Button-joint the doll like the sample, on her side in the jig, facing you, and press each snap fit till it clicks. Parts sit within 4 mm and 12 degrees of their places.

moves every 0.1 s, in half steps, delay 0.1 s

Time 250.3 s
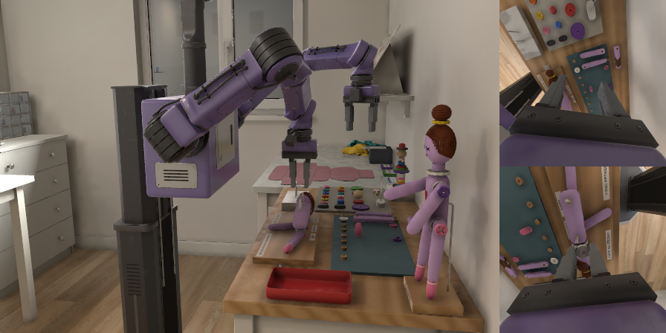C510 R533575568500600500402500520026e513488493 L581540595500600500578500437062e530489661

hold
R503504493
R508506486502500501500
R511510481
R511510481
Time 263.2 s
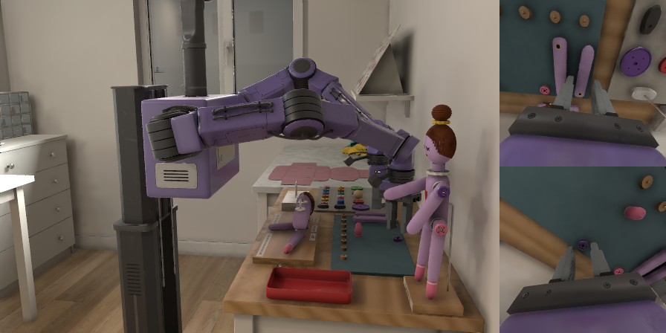C510 R594599540500600500437500578031e526519498 L594598591500600500526500596032e543497640

R500536500 L500544500
R500532500 L500538500
R500522500 L500524500e507516499
R500510500 L500510500e506512501
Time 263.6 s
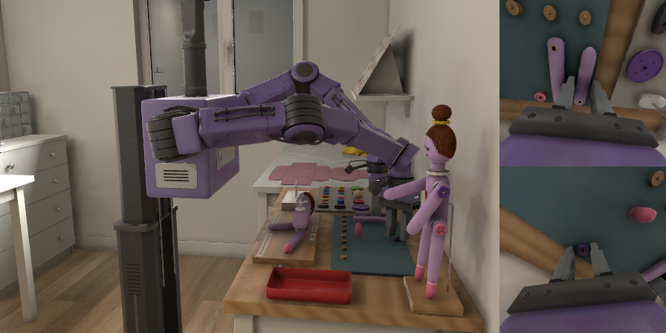C510 R594605540500600500437500578031e527522499 L594605591500600500526500596032e545500639

hold
L500500500
hold
hold
L500500500500500500468
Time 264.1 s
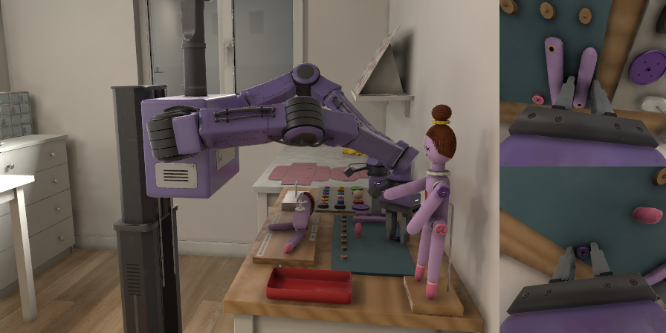C510 R594606540500600500437500578031e527523499 L594606591500600499526501596032e545502639

hold
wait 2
L500498500
L498488499500502500500
L496474498500506500500
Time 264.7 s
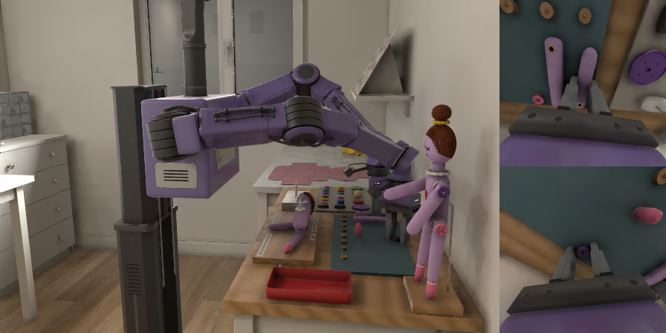C510 R594606540500600500437500578031e527523499 L594606591500600499526501596022e546502639

L489446495500522500500
L481422494502540501500
L469398491502562501500e470462537
L460386487502578501500e467464544
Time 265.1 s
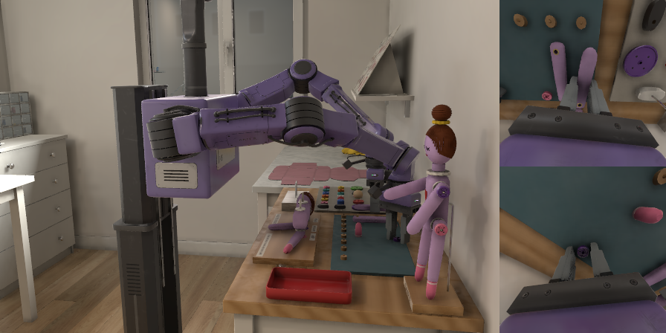C510 R594606540500600500437500578031e527523499 L592598590500600499538500593022e543497641

L456380485501590503500
L455380484501594503500
L455386484501596503500
L454400481501594503500e478486530
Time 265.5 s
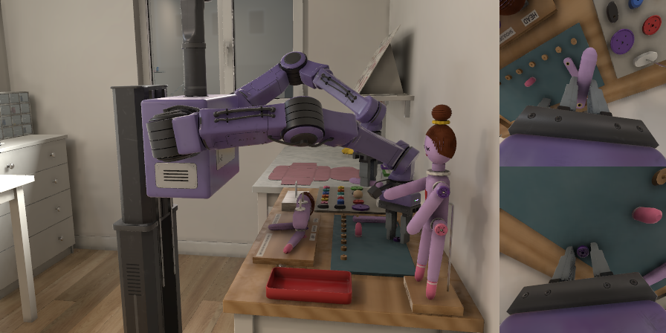C510 R594606540500600500437500578031e527523499 L585577588500600500579500562022e537491649

L453430483501594503500
L455458484500594504500
R500500500 L456484485498596504500
L456494485498594504500e508522517
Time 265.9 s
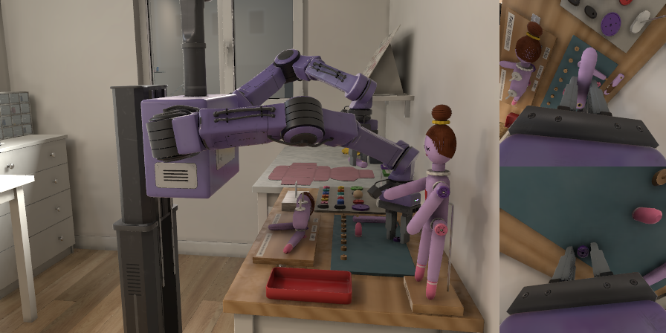C510 R594606540500600500437500578031e527523499 L577563585499600501600501508022e534489654

L455500484499594502500e508524517
L453500483499594502500e510526513
L455500484499594502500e509524509
L455500484498594504500e509522509
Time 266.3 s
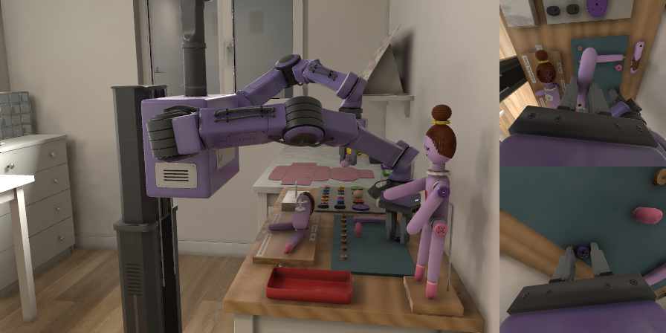C510 R594606540500600500437500578031e527523499 L569562582498600501587502451022e535493657

L455500484498592504500e510522507
L455500484498592504500e511522505
L455500482497594501500e513522501
L455500482497594503500e513522501
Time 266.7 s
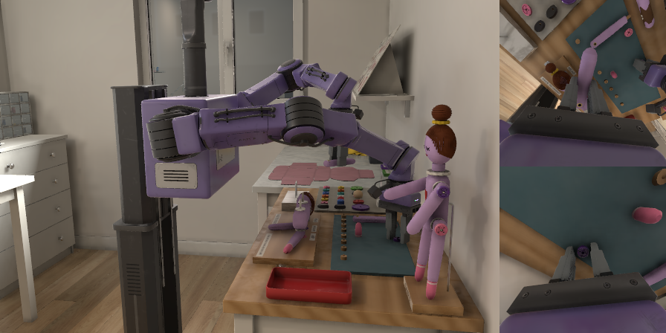C510 R594606540500600500437500578031e527523499 L561562579497600502545503411022e537497658

L455500484497594503500e512522499
L455500484498592504500e512524497
L456500485498592504500e513524495
L455500484497594503500e515524491
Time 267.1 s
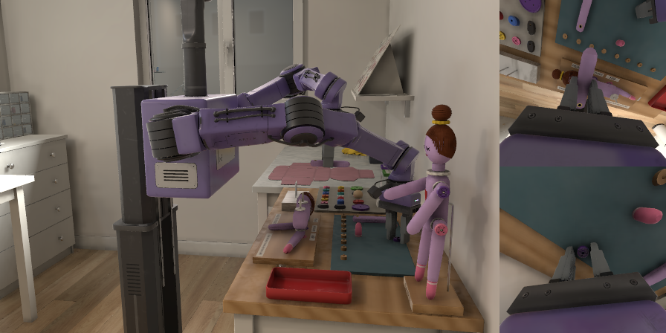C510 R594606540500600500437500578031e527523499 L553562576497600502488502401022e539501658

L455500484497594503500e515524491
L455500484497594503500e516524489
L455500484498592504500e515522485
L455502484496594505500e516526483
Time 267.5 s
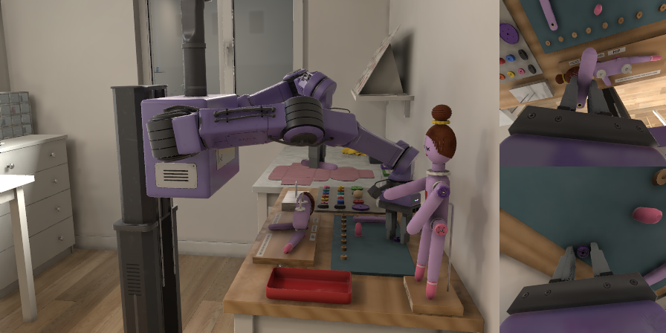C510 R594606540500600500437500578031e527523499 L544562574497600502435499424022e542505656

L455508482496594505500e517530481
L455514484496594505500e519536482
L455522484497592503500e521542479
L455528484497592503500e520544474
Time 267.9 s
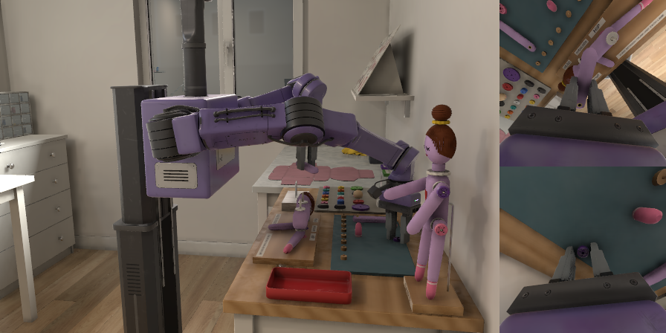C510 R594606540500600500437500578031e527523499 L536563571495600503404496473022e545511653

L455532484496592505500e520552474
L456534485496592505500
L458536486496588505500
L463536486497578503500
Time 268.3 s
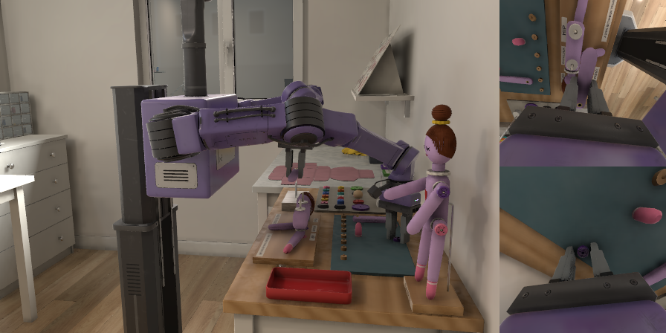C510 R594606540500600500437500578031e527522499 L528569568495600503405494531022e548519648

L472530490497556503500
L481522494497534501500
L493514497497516501500
hold
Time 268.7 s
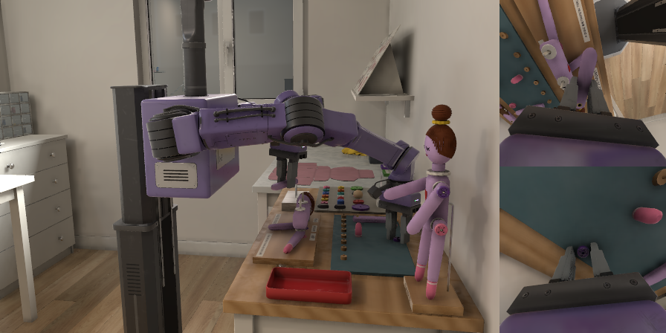C510 R594606540500600500437500578031e527522499 L523574566494600503424494565022e550526644

hold
hold
hold
L504500495
L509502489
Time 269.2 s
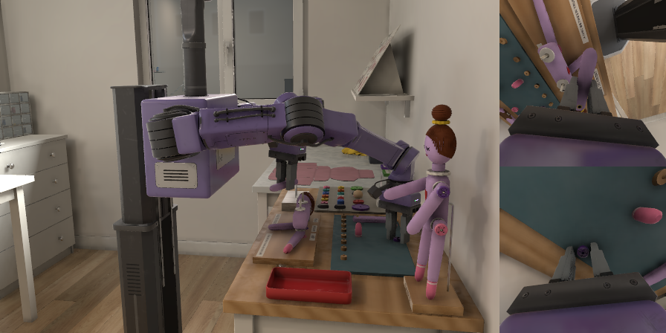C510 R594606540500600500437500578031e527522499 L522575566494600503426494567022e550528644

L516504479499500502500e504514482
L521506472498500504500
L523508469498498505500
L522508470498498505500
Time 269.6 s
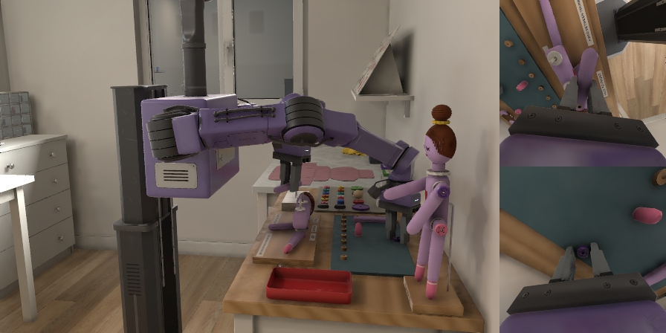C510 R594606540500600500437500578031e527523499 L526576562493600502426493567022e551529642

L517508477
L511508485
L505508494
L502510496
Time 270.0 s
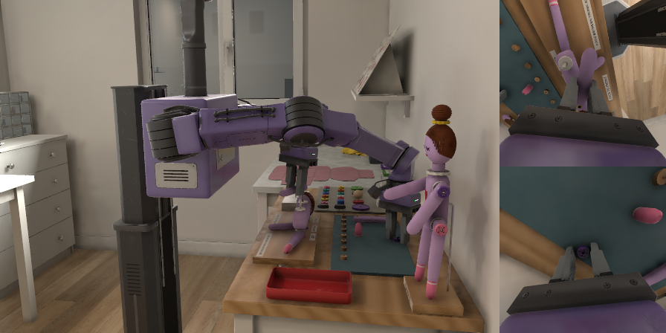C510 R594606540500600500437500578031e527522499 L528578558491600501426492566022e551531639

L500514500
L500518500
L497524501
L498530499
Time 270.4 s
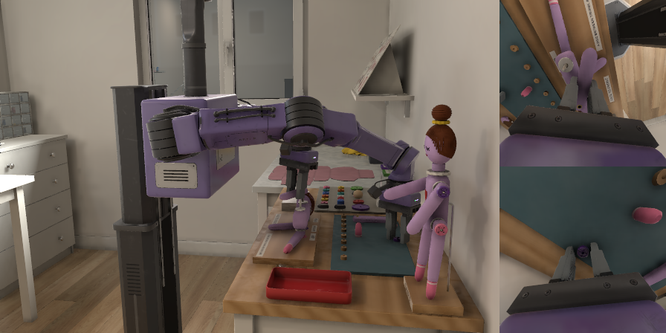C510 R594606540500600500437500578031e527522499 L529580558491600501425492566022e551533639

L498526499
L500520500
hold
hold
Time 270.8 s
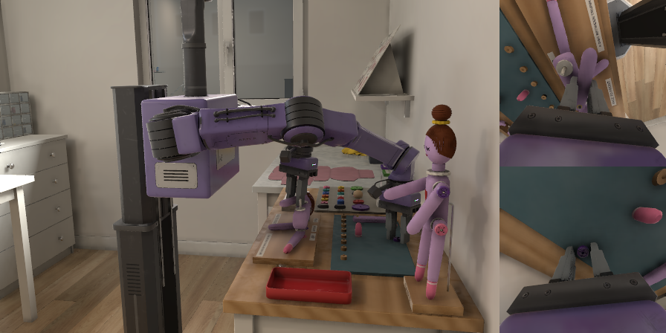C510 R594606540500600500437500578031e527522499 L528585558491600501426492566022e551536639

hold
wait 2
R500500500500500500469 L500500500500500500510
hold
hold
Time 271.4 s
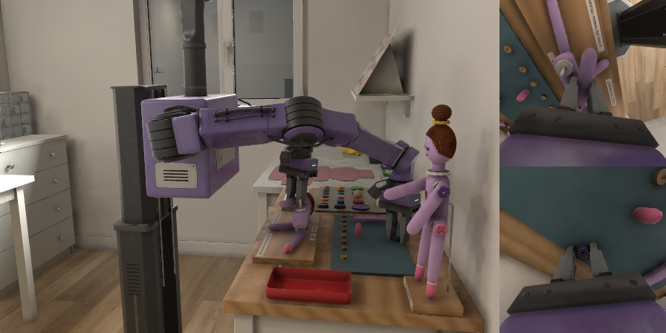C510 R594606540500600500437500578020e527523499 L528585558491600501426492566022e551536639

hold
hold
hold
L500498500
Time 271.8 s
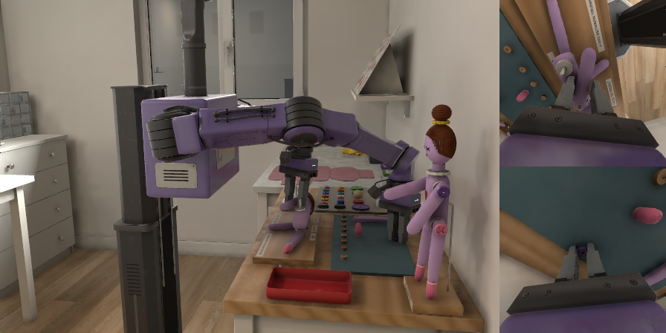C510 R594606540500600500437500578020e527523499 L528585558491600501426492566032e551536639

L500490500500498500500
L502478501500492500500
L509456504503476499500e501468503
L516436507504456500500
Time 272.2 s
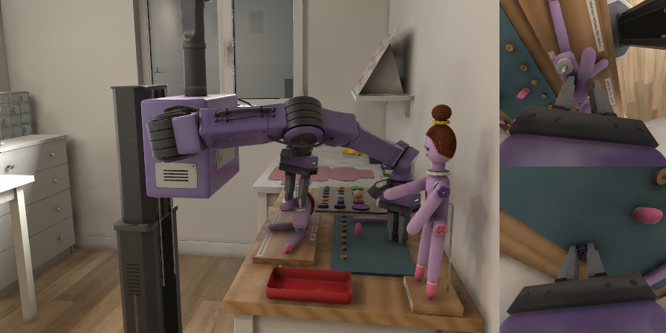C510 R594606540500600500437500578020e527523499 L529583558491600501424492564032e551535639

L526418510505434498500
L532410512507416499500
L536406514508408497500
L537408514510406498500e478406521
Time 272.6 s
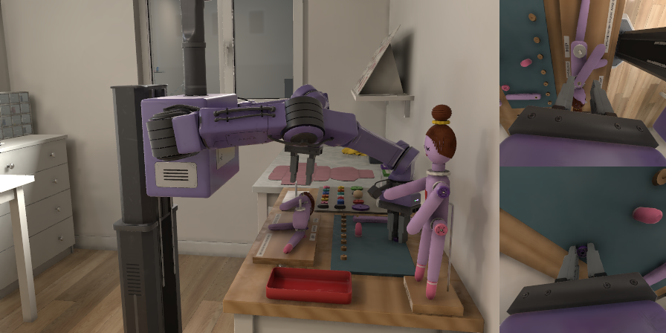C510 R594606540500600500437500578020e527522499 L533568560491600501404491527032e550522641

L537416514508406497500e473416521
L537428514508406497500e472426518
L537450514508406497500e473438516
L537472514508406497500
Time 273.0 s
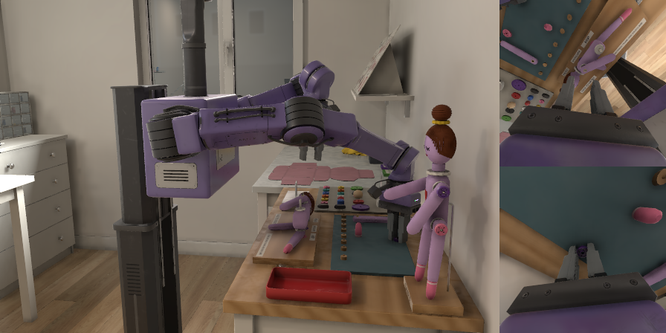C510 R594606540500600500437500578020e527523499 L540554562493600501405493468032e546506645

L537490514507404499500
L537496514505404498500
L537500514506406496500
L537500514506406496500e482472507
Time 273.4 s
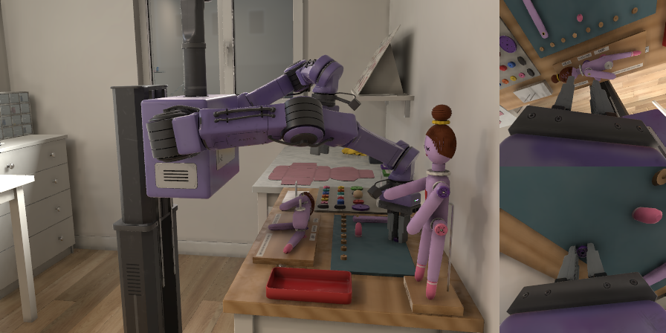C510 R594606540500600500437500578020e527523499 L547551565493600501440496420032e542498648

L537500514506406496500e483474503
L536500514505406498500e483474503
L537500514505406498500e482472501
L536500514505406498500e481472498
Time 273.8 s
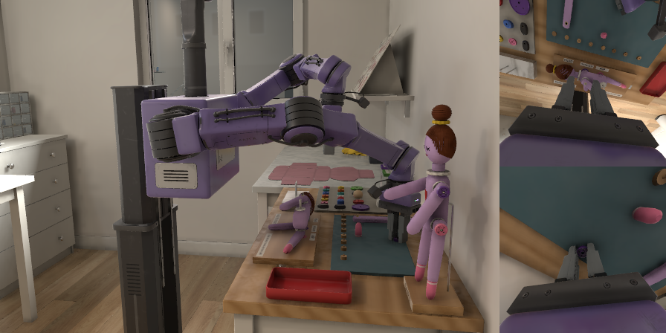C510 R594606540500600500437500578020e527523499 L554551567494600501495500400032e538493649

L536498514505406498500e482472496
L537498514505406498500e481470494
L537498514503404497500e481470494
R500498500 L537500514504404495500e482472492
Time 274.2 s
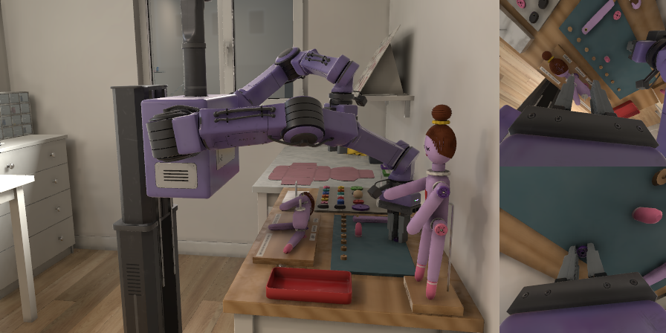C510 R594606540500600500437500578020e527523499 L560551570495600501551503414032e535488648

R498490499 L536500514503406497500
R492478499 L536500514503406497500
R471462491500498500500e488462462 L537500514503406497500
R443448485500496500500e479438440 L537500514503406497500
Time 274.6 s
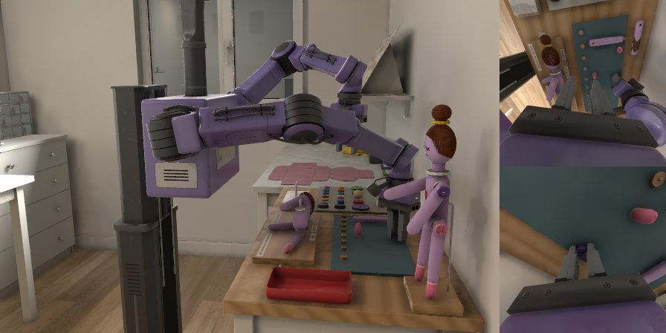C510 R594604540500600500437500578020e527521498 L567551573496600500591503458032e532483647

R408440481500492500500e465420421 L536500514503406499500
R381438482499490502500e453410420 L536506514503406499500
R364440496499490502500e447414428 L536530514503404497500
R362440515499490502500e448420450 L537560514503404497500
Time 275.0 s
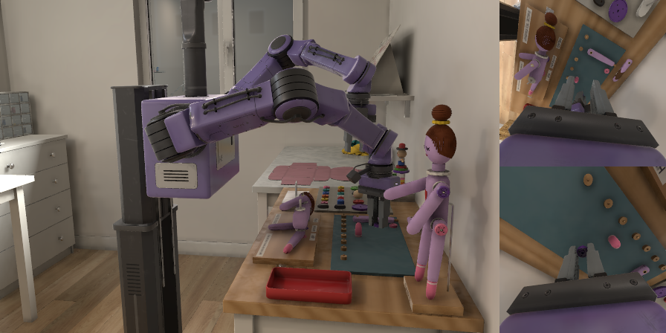C510 R577594537501600500434501575020e521508486 L574552575497600500599503516032e529479643

R369440542499490502500e455428478 L537596514502406496500
R379442564498488504500e467438505 L537620516501406498500
R390446585498490504500e480446530 L537634516501406498500
R399450599500490504500 L537636516499406497500
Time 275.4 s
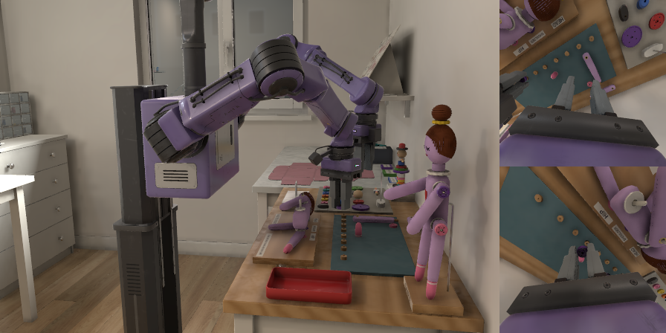C510 R554583545501600500429501570020e512494480 L580569578498600500572501569032e530479636

R410456602501492503500 L534630513500414496500
R424466597501492503500 L530618511500424496500
R445482574 L520590509501448498500e529538465
R466494546500496500500 L511560505499470497500
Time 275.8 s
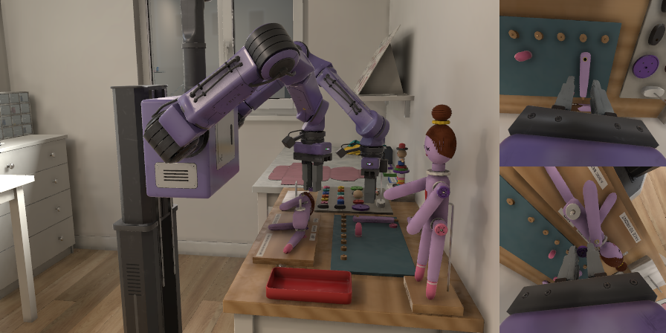C510 R539576562500600500426500567020e510486490 L586592580500600500528500596032e537485626

R484500521 L504530500498488499500
L501512498
hold
R500500500
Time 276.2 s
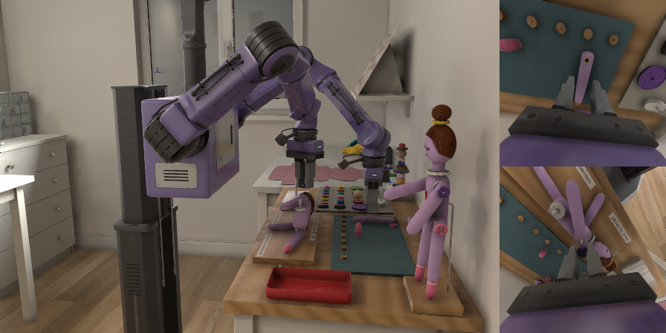C510 R536575566500600500425501566020e510485495 L587598580500600500519500598032e539489624

hold
hold
hold
R495504496
R492506492502500501500e502506486
